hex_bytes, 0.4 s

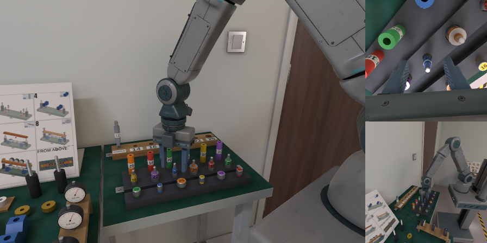R -22 346 556, 1 100 -1, 93 -1 -37, 54. Base. Camera 392, 0 35 94, 100 -1 0

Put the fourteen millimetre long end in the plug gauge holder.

7FE800860800800800828800800800
